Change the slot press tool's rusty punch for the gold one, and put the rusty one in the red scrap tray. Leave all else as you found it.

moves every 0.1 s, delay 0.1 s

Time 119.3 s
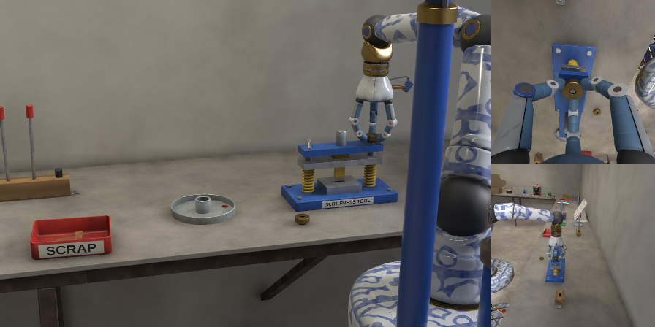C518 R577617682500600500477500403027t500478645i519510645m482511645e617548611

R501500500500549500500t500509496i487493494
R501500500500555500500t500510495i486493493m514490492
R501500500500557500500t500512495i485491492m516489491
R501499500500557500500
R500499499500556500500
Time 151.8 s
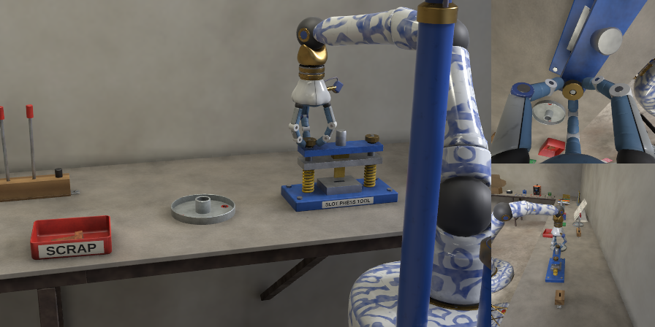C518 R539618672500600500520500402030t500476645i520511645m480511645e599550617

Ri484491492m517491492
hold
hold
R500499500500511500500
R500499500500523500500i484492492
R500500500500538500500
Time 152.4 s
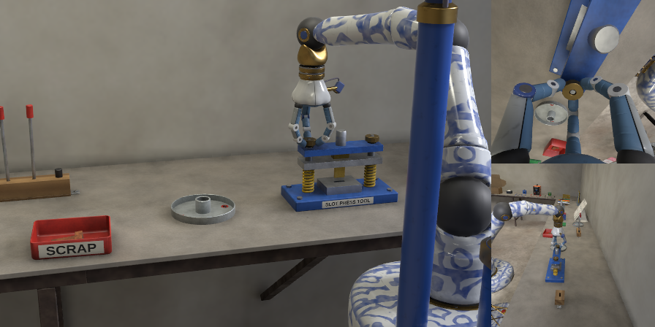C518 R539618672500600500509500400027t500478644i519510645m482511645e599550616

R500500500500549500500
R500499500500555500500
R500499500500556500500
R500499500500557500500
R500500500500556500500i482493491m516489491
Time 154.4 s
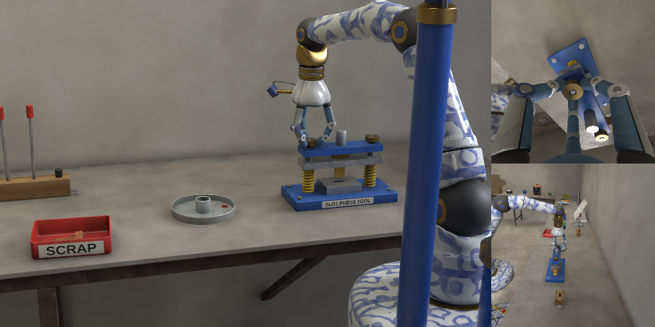C518 R539618672500600500574500567027t500478645i519510645m482511645e582544604

R501499499500556500500
R500499499500556500500
R500499499500554500500
R500499499500543500500
R500499499500530500500t500509497i486496494m513493494
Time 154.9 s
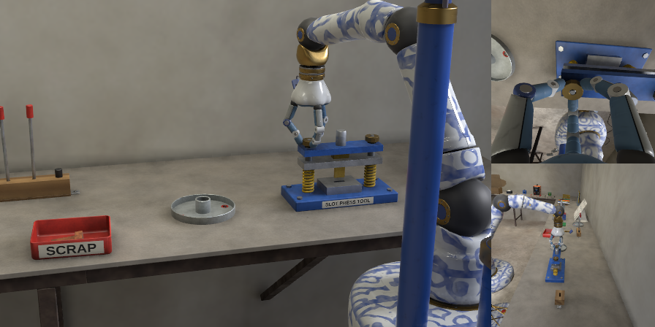C518 R539618672500600500596500473027t500478645i518510645m482510645e579544602

R500499499500516500500t500503499i495498498m504497498
R500499499500506499500t500499500i501500500m499500500
Ri501501500m499501500
R500500500500498500500t500499500i501501500m499501500
R500500500500489500500t500498500i501502500m498501500
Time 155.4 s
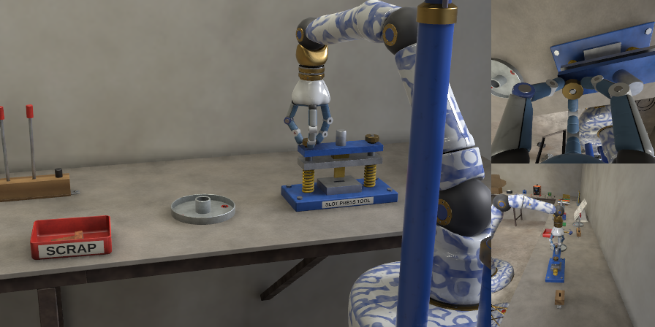C518 R539618672500600500589500454031t500476645i521511645m480511645e578544601

R500500500500478500500t500497500i502502500m498501500
R500500500500463500500m498501500
R500499500500450500500t500498500i502502500m497502500
R500499500500445500500t500498501i503502501m496502501
R501500500500444500500t500497501i503502501
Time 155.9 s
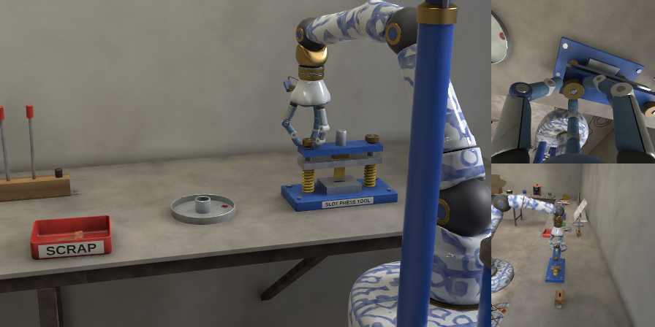C518 R539618672500600500599500515037t500473645i523513645m477513645e579544602

R500500500500444500500
R500500500500444500500m498501501e509501506
R500500500499444500500
R501499501499444500500
R500499500500443500500i501501500
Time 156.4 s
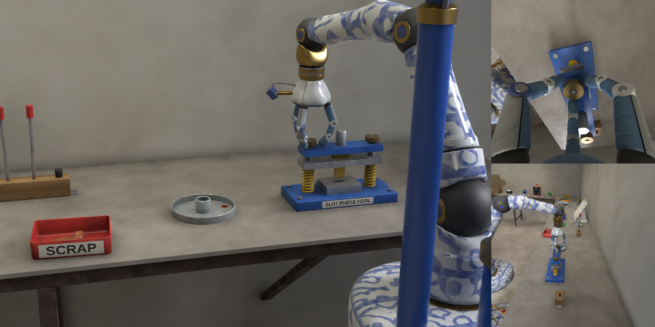C518 R539618672500600500537500593043t500470646i525515646m474515647e583544605

R500500500500444500500
R500500500500444500500
R500500500499443500500
R500499500500444500500
R500500500500444500500
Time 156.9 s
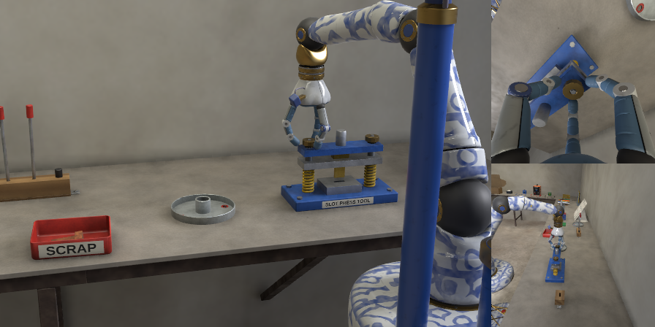C518 R539618672500600500438500578044t500470646i526515646m474515647e586545607

R500500500500444500500
R500500500499444500500
R500500500500443500500e510503509
R500500500500444500500
R500499500500444500500
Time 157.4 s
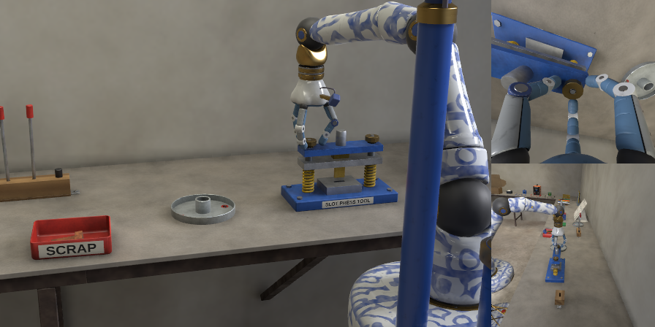C518 R538618672500600500401500486044t500470646i526516646m474515647e591546610

R500499500500444500500
R500500500500444500500
R500500500500443500500t500502501i498499501m503499500
R500500500500443500500t500501500i498499500m503499499
R500500500500446500500t500507498i491495497m510494497
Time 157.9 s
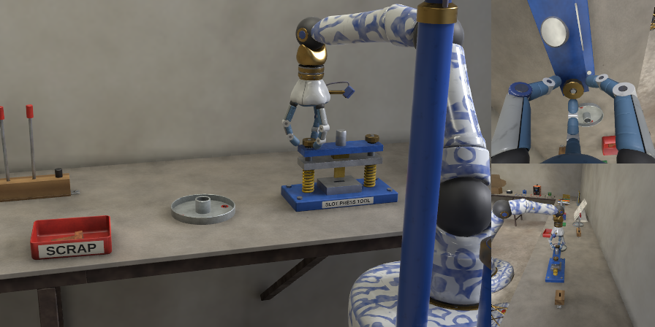C518 R538617672500600500463500407043t500471647i526515647m475515647e595548614

R500500500500457500500t500501500i499499500m501499500
R500499500500470500500t500505499i494496498m505497498
R500500499500484500500t500508497i490494496m510494496
R500500500t500515494i482489491m518490491
Rt500513495i483490492
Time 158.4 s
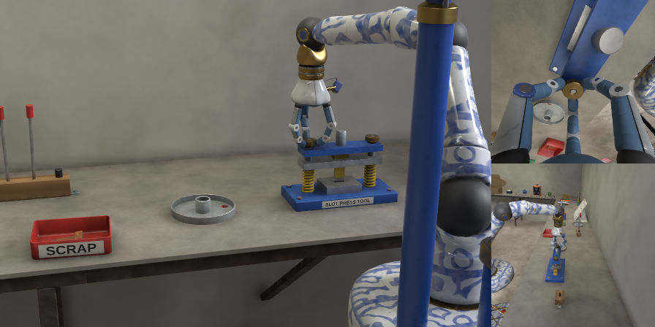C518 R538618672500600500520500402028t500478645i520512645m481510645e598550616

Ri483490492
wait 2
R500499500500511500500t500517492i478486486m522487487
R500499500500523500500t500518491i476485485m523487486
R500499500500538500500
R500499500500550500500t500513494i482490490m516489491
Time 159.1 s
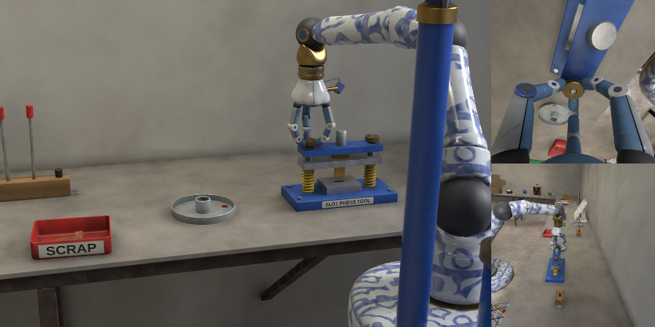C518 R538618672500600500504500400026t500479645i519511645m483511644e597549615

R500499500500555500500e493496494
R501499500500556500500t500515493i479489488m518488489
R501499500500556500500t500518491i476487486m521486487
R500499500500556500500i475486484m522485485
R500499500500556500500t500519491i476486485
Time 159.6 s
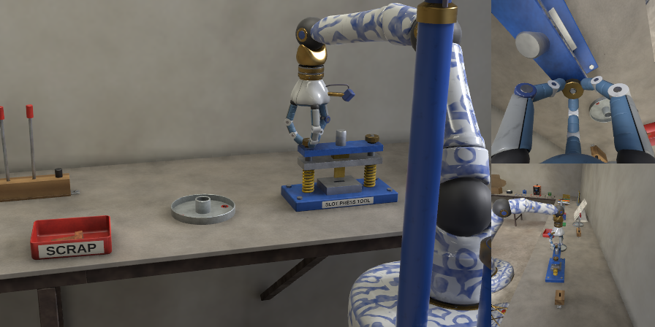C518 R538618672500600500419500442026t500479645i519511645m483511644e593547612

R500499500500556500500
R500499499500557500500
R500499499500557500500
R500499499500556500500
R500499499500556500500
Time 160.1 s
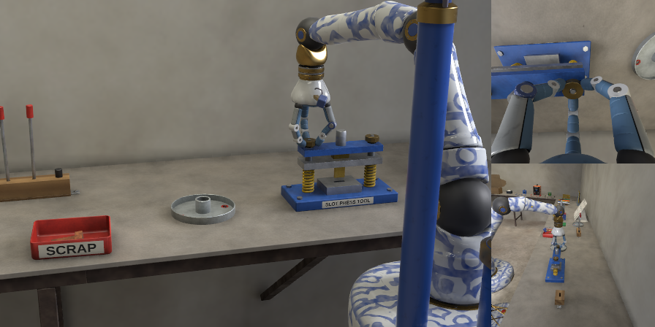C518 R538618672500600500409500541026t500479645i518511645m483510644e588545608

R500499499500557500500
R500499499500556500500
R500499499500556500500
R499499499500556500500
R499499499501556500500
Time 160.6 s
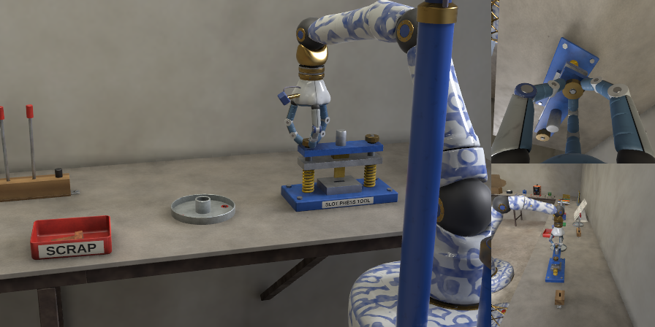C518 R539618672500600499489501599026t500479645i518511645m483510644e584544606

R499499499501557500500
R499499500500557500500e497500498
R499499500500556500500
R499499500500556500500
R499499500500556500500
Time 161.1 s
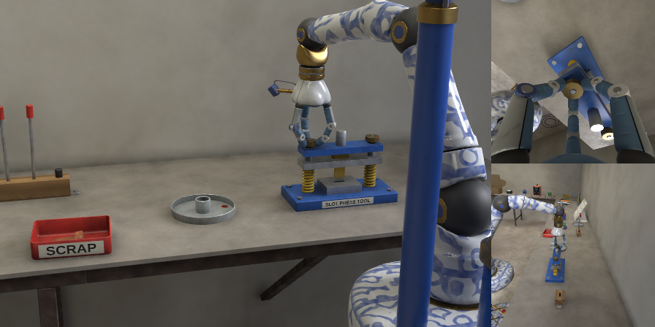C518 R539618672500600500581500559026t500479645i518511645m483510644e582544604

R499499500500556500500
R499499500500554500500
R499499500500544499500
R499499500500531499500t500514494i482489490m517488490
R499499500501516500500t500505498i493496497m506496497
